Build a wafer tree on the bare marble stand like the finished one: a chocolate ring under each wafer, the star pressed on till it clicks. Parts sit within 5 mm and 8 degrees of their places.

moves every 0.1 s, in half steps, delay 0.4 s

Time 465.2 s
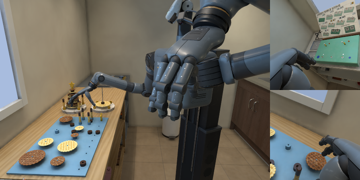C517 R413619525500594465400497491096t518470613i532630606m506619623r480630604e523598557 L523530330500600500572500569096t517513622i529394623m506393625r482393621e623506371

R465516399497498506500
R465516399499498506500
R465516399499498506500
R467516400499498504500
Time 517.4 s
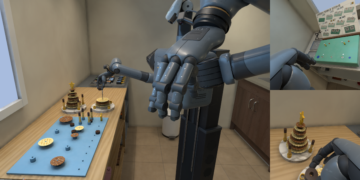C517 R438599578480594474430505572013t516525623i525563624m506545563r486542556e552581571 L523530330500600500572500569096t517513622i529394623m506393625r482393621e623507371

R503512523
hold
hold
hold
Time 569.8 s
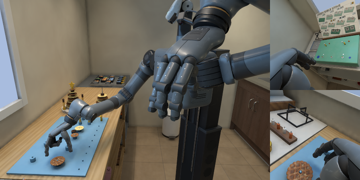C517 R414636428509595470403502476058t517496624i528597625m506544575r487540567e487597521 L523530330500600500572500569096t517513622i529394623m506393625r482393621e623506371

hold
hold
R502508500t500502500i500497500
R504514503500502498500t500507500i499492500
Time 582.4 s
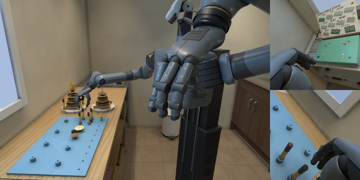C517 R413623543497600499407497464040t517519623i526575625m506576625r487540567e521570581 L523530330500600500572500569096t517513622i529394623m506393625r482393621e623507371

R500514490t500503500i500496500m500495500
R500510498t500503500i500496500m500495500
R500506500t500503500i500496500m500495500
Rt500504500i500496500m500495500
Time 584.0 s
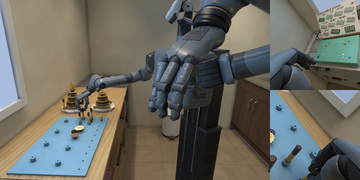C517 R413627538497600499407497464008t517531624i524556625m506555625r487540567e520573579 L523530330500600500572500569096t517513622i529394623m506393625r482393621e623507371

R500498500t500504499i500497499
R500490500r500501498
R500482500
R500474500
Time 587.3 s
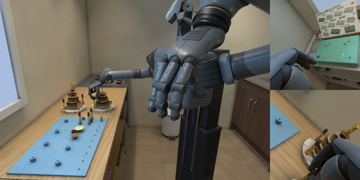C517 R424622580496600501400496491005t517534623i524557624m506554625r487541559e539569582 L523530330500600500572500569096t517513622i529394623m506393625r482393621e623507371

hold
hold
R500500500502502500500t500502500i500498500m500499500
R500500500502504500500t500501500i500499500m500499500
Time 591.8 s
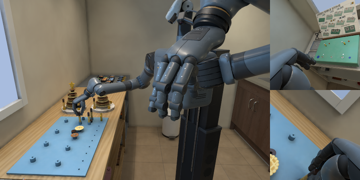C517 R412628522497600499400497491006t517534625i524558625m506554626r487540567e516585569 L523530330500600500572500569096t517513622i529394623m506393625r482393621e623507371

hold
R500492500i500497499r500501498
R500482500
R500472500
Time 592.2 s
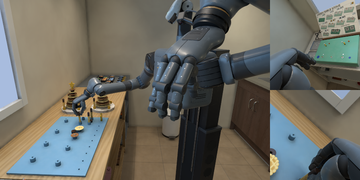C517 R412628522497600500400497491005t517536623i525559624m506555625r487540563e516585569 L523530330500600500572500569096t517513622i529394623m506393625r482393621e623507371

R497468504
R482470526
R468476552
R476480575500498500500
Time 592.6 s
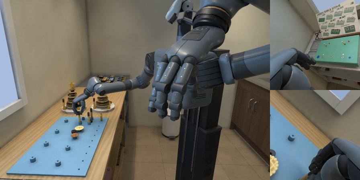C517 R412625522497600500400497491005t517536623i525559624m506555625r487541560e515584570 L523530330500600500572500569096t517513622i529394623m506393625r482393621e623507371

R492482594500496500500e521464532
R509484601500496502500e536462532
R519486600502494502500e540468526
R523488599502494500500
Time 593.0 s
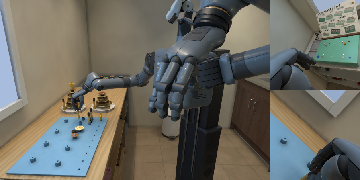C517 R407619529497600499401497490005t517536623i525559624m506555625r487541560e514580573 L523530330500600500572500569096t517513622i529394623m506393625r482393621e623507371

R523490599500496500500
R523490599500496500500
R525490599502494498500
R525490599502494500500
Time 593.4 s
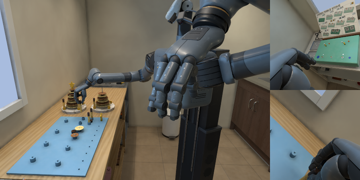C517 R409616552497600499401497486005t517536623i525559624m506555625r487541560e522573579 L523530331500600500572500569096t517513622i529394623m506393625r482393621e623506371

R527490599500494500500
R527492597
R525494597502496500500
R524502597502496500500
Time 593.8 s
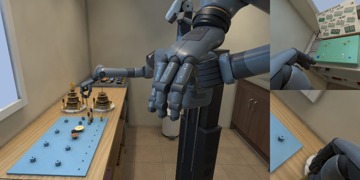C517 R414614574497600499402497482005t517536623i525559624m506555625r487541560e529568582 L523530330500600500572500569096t517513622i529394623m506393625r482393621e623506371

R522508590502496498500
R516516565
R510522540
R505516517
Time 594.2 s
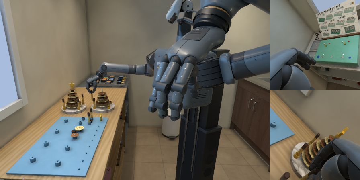C517 R419612593496600499402496479005t517536623i525559624m506555625r487541560e531566583 L523530330500600500572500569096t517513622i529394623m506393625r482393621e623506371

hold
hold
hold
R504504501500500502500
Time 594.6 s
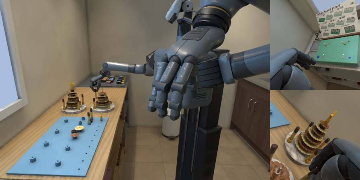C517 R422615608497600499403497477005t517536623i525559624m506555625r487541560e529566583 L523530331500600500572500569096t517513622i529394623m506393625r482393621e623506371

R508508501499500504500
R512510502499500504500
R512510502499500504500
R506510499
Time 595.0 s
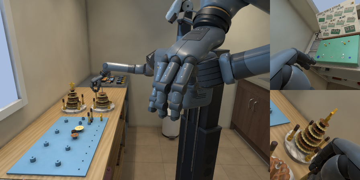C517 R422616608497600500403497477005t517536623i525559624m506555625r487541560e529566583 L523530330500600500572500569096t517513622i529394623m506393625r482393621e623506371

R500512498
R500514500
R500516500
R500518500
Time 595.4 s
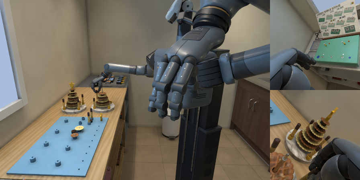C517 R424618609494600499403494477005t517536623i525559624m506555625r487541560e532568582 L523530330500600500572500569096t517513622i529394623m506393625r482393621e623506371

R500516500
R500512500
R500510500
R500506500
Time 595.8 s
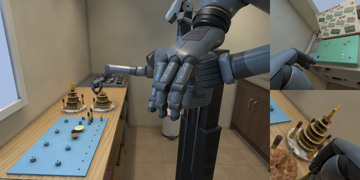C517 R424621608494600499403494477005t517536623i525559624m506555625r487541560e531569582 L523530330500600500572500569096t517513622i529394623m506393625r482393621e623506371

hold
hold
R500500500500502500500t500503499m500499500
R500500500500504500500t500501500i500499500
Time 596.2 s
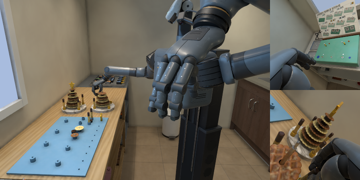C517 R424624608494600499403494477005t517536623i525559624m506555625r487541560e531570581 L523530330500600500572500569096t517513622i529394623m506393625r482393621e623506371

Rt500499500i500501500m500501500
Rt500499500i500502500
Rt500498500i500502500m500502500
Rt500497500i500503500m500503500
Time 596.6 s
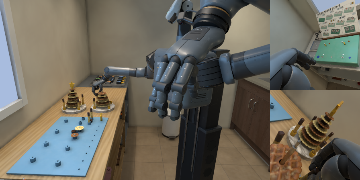C517 R424624609494600499403494478005t517535623i525559624m506555625r487541560e531570581 L523530330500600500572500569096t517513622i529394623m506393625r482393621e623506371

Rt500494500i501505500m500508500r500500501
R500486500t500490500i501511500m500514500r500499504
R500462500498498500500t500485500i501515500m500517500r500499505
R501436496m500513500
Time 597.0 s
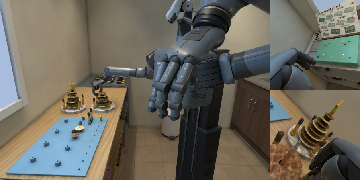C517 R424624609494600499403494479010t517533624i525561624m506557625r487541560e531570581 L523530330500600500572500569096t517513622i529394623m506393625r482393621e623506371

R502412490500498500500i501506500r500500503e512464516
R502408472m500503500
R503420444
R504448422500500498500
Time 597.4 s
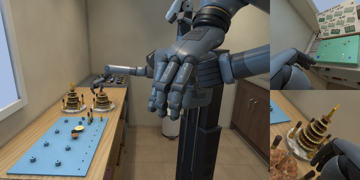C517 R424616608494600498403494478039t517520624i526576625m506574625r487540565e532568583 L523530331500600500572500569096t517513622i529394623m506393625r482393621e623506371

R502478407
R501504399498500498500
R501522399
R503530401e511508496
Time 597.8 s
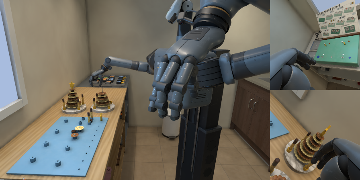C517 R425601600494600499403494478044t517517624i526577624m506577625r487540566e535563585 L523530330500600500572500569096t517513622i529394623m506393625r482393621e623506371

R503534401500500498500
R503536401
R503538403
R502546407498498500500
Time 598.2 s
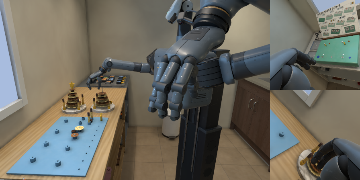C517 R426602578495600499403495478044t517517624i526577624m506577625r487540566e540564584 L523530330500600500572500569096t517513622i529394623m506393625r482393621e623506371

R503554415
R502554436498500498500
R500546462
R501532482
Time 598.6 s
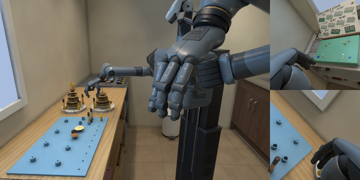C517 R427612554496600499403496478044t517517624i526577624m506577625r487540566e539568582 L523530330500600500572500569096t517513622i529394623m506393625r482393621e623507371

R501514494
R500502500
hold
hold
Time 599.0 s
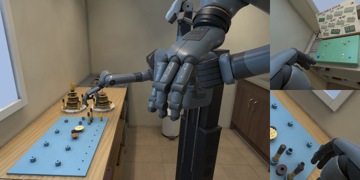C517 R428622544497600499403497478044t517517624i526577624m506577625r487540566e538574579 L523530330500600500572500569096t517513622i529394623m506393625r482393621e623507371

R498508486t500506500i500495500m500495500
R498516471502500502500
R498518471t500506500m500495500
R497518477t500505500i500496500m500494500
R500514488t500504500i500496500m500494500
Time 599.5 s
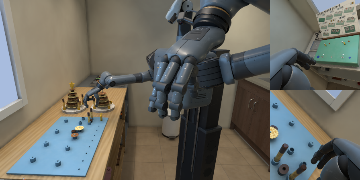C517 R428623543497600499403497478044t517517624i526577624m506577625r487540566e537575579 L523530330500600500572500569096t517513622i529394623m506393625r482393621e623507371

R500510498t500504500i500496500m500494500
R500506502t500504500i500496500m500494500
Rt500504500i500496500m500494500
Rt500504500i500496500m500494500
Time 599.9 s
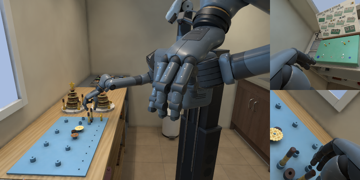C517 R428626538496600500403496478032t517523624i526572624m506571625r487540566e536578577 L523530330500600500572500569096t517513622i529394623m506393625r482393621e623507371

Rt500505500i500496500m500494500
Rt500505500i500496500m500494500
Rt500505500i500496500m500494500
Rt500505500i500495500m500494500
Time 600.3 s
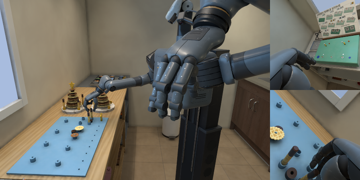C517 R428628538496600500403496478020t517528624i525566624m506562625r487540566e536578577 L523530330500600500572500569096t517513622i529394623m506393625r482393621e623507371

Rt500505500i500495500
Rt500502499i500499500m500498499
Rt501506498i500499499m500498498r500500499
Ri500498499m500498498r500500497
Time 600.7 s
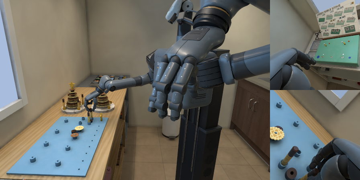C517 R427628538496600500403496478009t517533624i525562625m506556625r487540566e536578577 L523530330500600500572500569096t517513622i529394623m506393625r482393621e623507371

Rt501507498i500497499m500497499
Ri500496499r500500497
Rt500505499r500500497
R500498500i500495499m500499500
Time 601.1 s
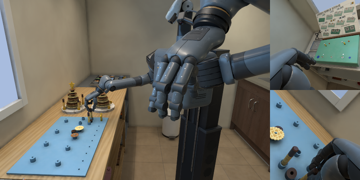C517 R428628538496600500403496478006t517535624i525561625m506553625r487540566e536578577 L523530330500600500572500569096t517513622i529394623m506393625r482393621e623507371

R500492500
R500482500r500501498
R500474500
R503468505
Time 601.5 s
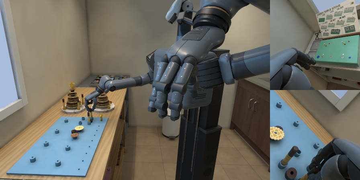C517 R428628538496600500403496478003t517537623i525561625m506551624r487540562e536578577 L523530330500600500572500569096t517513622i529394623m506393625r482393621e623507371

R510456526
R518448551500502498500
R526444571500510498500
R530446583500518500500
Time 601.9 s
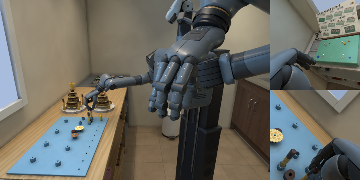C517 R427623538496600500403496478003t517537624i525560625m506551624r487541560e536576578 L523530330500600500572500569096t517513622i529394623m506393625r482393621e623507371

R533446588500524500500
R533448590500528500500
R531448590500530500500e539480498
R531448590500530498500e531486497
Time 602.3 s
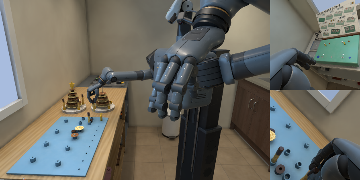C517 R431613548497600500402497481003t517537624i525560625m506551624r487541560e541571581 L523530330500600500572500569096t517513622i529394623m506393625r482393621e623507371

R531450590500530498500e518516487
R530450592500532500500e512518488
R532454592500532498500e511502496
R534462594500532498500e510492500
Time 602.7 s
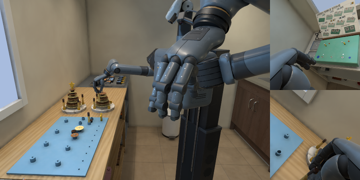C517 R438600570496600500400496504002t517537624i525560625m506551624r487541560e553566580 L523530330500600500572500569096t517513622i529394623m506393625r482393621e623506371

R532482594500532500500
R530508594502530500500e504520488
R523548572502528498500m500501500e498546475
R515584545500526498500
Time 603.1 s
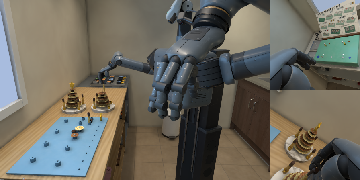C517 R445589591497600500404497528002t517537624i525560625m506551624r487541560e556568578 L523530330500600500572500569096t517513622i529394623m506393625r482393621e623506371

R505602519500520500500
R499600504500514500500
R500578500502508500500
R500550498
